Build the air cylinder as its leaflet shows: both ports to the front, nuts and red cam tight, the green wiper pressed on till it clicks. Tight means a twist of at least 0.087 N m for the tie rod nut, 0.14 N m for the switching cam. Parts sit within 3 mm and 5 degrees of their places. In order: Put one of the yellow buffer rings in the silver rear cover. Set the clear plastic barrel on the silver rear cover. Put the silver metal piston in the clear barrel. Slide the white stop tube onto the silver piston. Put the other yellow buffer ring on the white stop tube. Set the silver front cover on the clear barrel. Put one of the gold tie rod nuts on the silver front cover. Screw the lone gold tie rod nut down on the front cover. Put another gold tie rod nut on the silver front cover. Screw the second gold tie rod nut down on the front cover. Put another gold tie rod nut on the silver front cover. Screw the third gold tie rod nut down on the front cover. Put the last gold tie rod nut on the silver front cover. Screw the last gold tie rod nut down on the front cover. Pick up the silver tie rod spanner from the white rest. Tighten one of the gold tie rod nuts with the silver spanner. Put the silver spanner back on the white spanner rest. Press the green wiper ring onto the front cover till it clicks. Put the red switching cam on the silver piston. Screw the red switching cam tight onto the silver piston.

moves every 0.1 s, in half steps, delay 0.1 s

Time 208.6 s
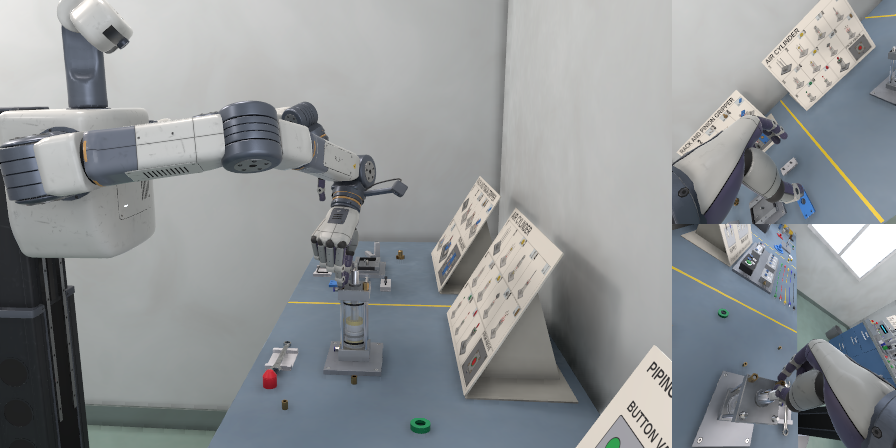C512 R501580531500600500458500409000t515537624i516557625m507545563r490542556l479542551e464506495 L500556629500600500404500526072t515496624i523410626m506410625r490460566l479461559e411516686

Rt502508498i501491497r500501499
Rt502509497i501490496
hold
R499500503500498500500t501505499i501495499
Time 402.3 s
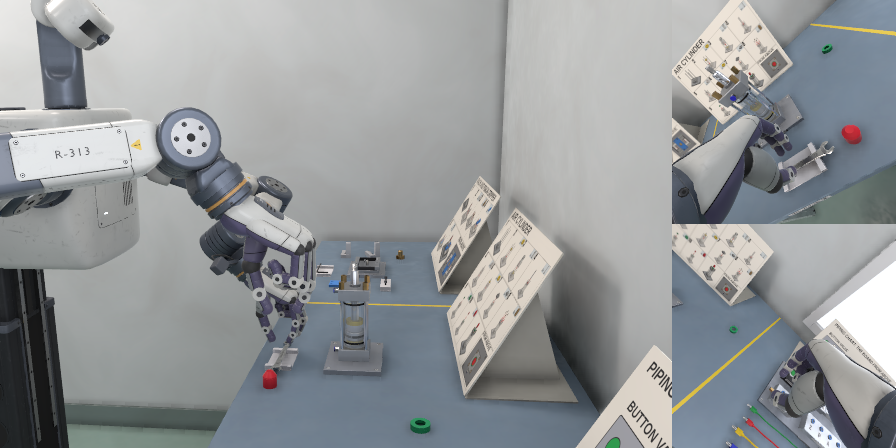C512 R482556426500600500600500509012t515528624i516566626m507544574r490540566l478539560e384514387 L470610535504600500401504510022t515472624i524435625m506435625r490460566l479461559e456556620

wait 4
L500506500500498500500
L500514500
L498528501500496500500
L498538501500496500500e493514497
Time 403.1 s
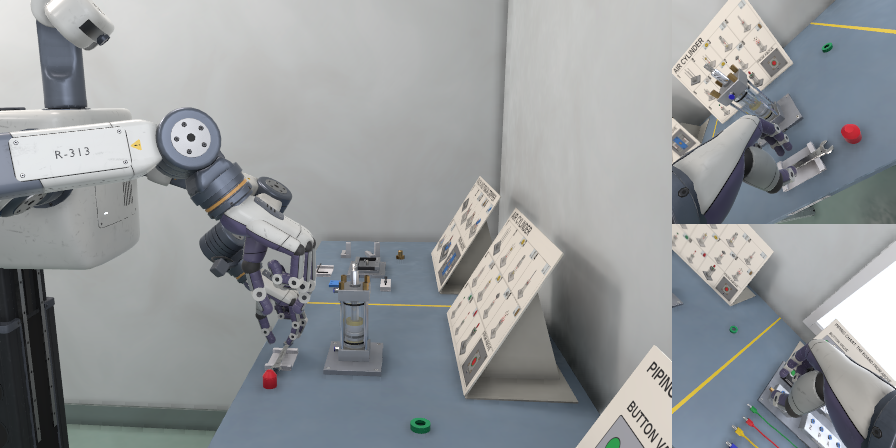C512 R482556426500600500600500509012t515528624i516566626m507544574r490540566l478539560e384514387 L470612535504600500401504510022t515472624i524435625m506435625r490460566l479461559e456558620

L498540501499496498500e493514497
L498534501
L498526501
L500516500
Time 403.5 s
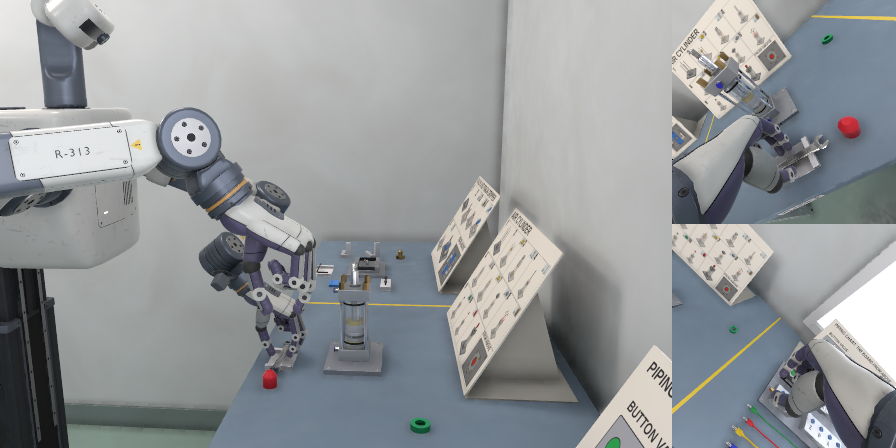C512 R482556426500600500600500509012t515528624i516566626m507544574r490540566l478539560e384514387 L470619535505600499400505507022t515472624i524435625m506435625r490460566l479461559e454560619

hold
L500506500
hold
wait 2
L501504502t501495500i500504500m500505500
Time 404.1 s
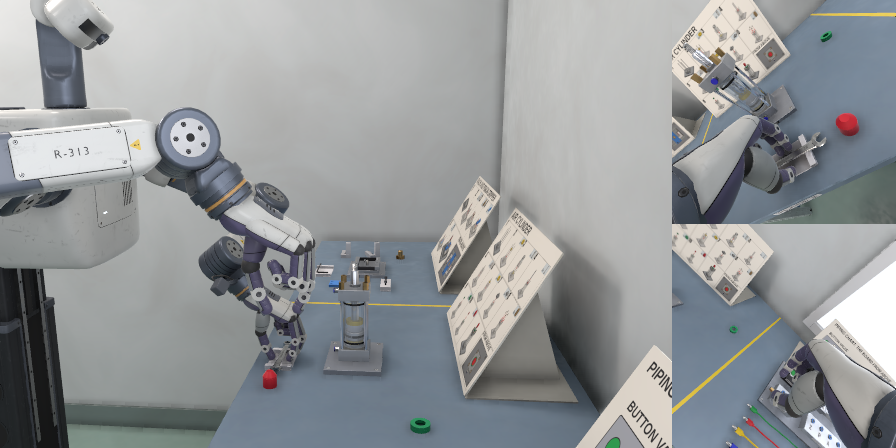C512 R482556426500600500600500509012t515528624i516566626m507544574r490540566l478539560e384514387 L470619535505600499400505508022t514472624i524435625m506435625r490460566l479461559e454560619

hold
Li500504500m500505500
Lt501495500i500504500m500505500
Li500504500m500505500
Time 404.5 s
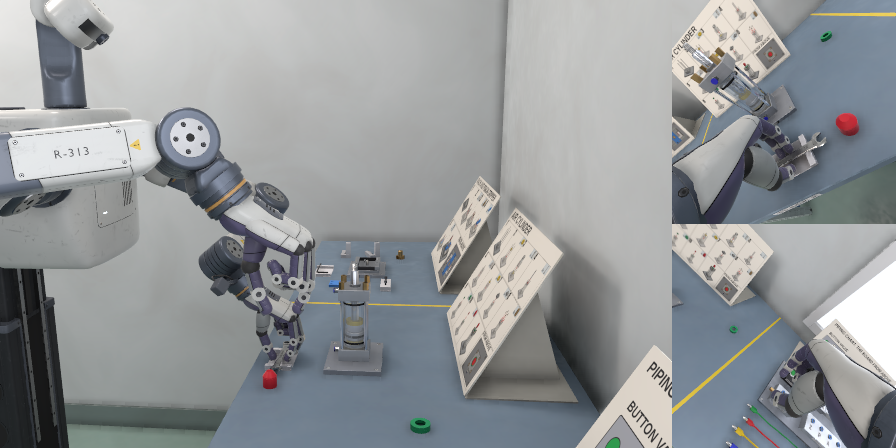C512 R482556426500600500600500509012t515528624i516566626m507544574r490540566l478539560e384514387 L470619535505600499400505508013t515468624i524440625m506441626r490460566l479461559e454560619

Lt500495500i500504500m500506500
Lt500494500i500504501m500501500
Lt500499499i500504500
Lt500499499i499506500
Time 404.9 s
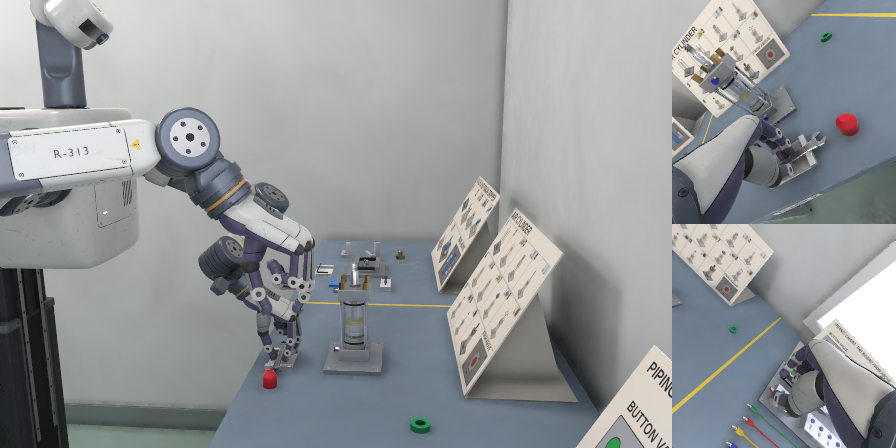C512 R482556426500600500600500509012t515528624i516566626m507544574r490540566l478539560e384514387 L470619535505600499400505508008t515467625i524444626m506443626r490460566l479461559e454560619

Lt501492498i499503499m500505498
L501502502t501485496i498505497m500507497r500500497l500500498
L501496502t502480494i498506496m499508496l501500497
L501490502r500500497
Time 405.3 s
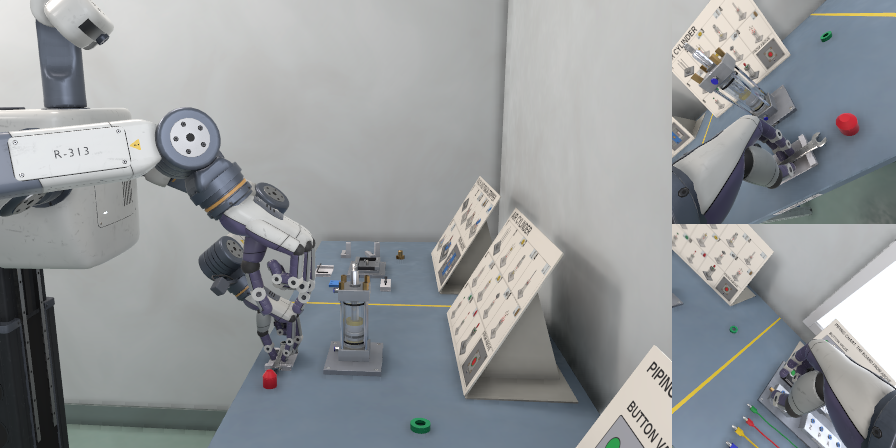C512 R482556426500600500600500509012t515528624i516566626m507544574r490540566l478539560e384514387 L470619535505600499400505507006t515466625i523445625m507445625r490460564l479461558e454560619

L502478499t501483495r500500497l501499497
L500468500r500500497
L500466500i499508498r500500497l500500498
L500474500r500500497l500500498
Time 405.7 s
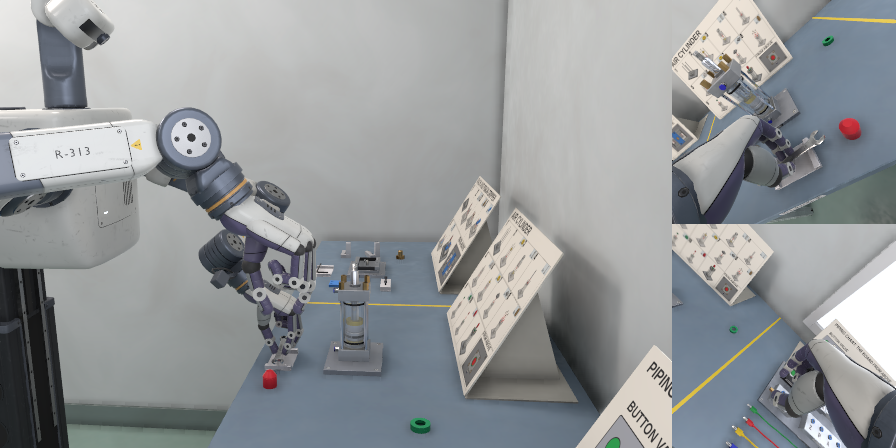C512 R482556426500600500600500509012t515528624i516566626m507544574r490540566l478539560e384514387 L470614535505600499400505507006t515465625i524444625m506445625r490460560l479460555e455559620

L499486498
L500494500i498508497r500499498l500499498
hold
hold
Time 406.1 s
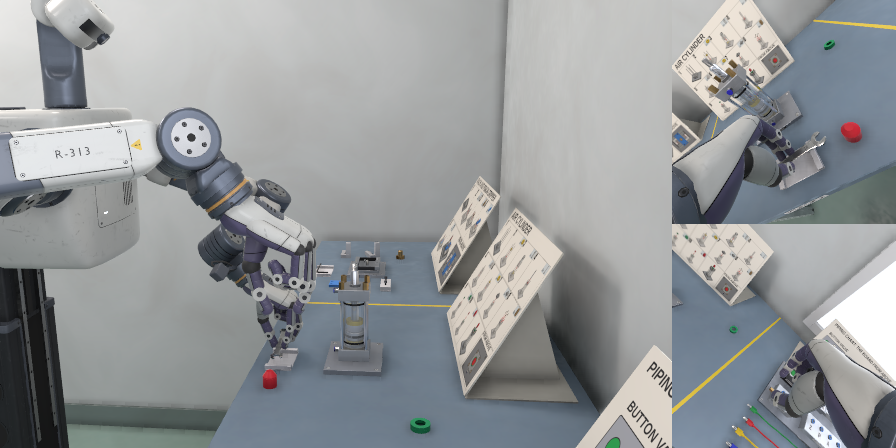C512 R482556426500600500600500509012t515528624i516566626m507544574r490540566l478539560e384514387 L470613535505600499400505508006t515465625i524444626m506445625r490459558l479460552e455558620

Lr499499499l500499499
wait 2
L500488500r500499499e507490496
L500472500e511484498
L502444499e515474497
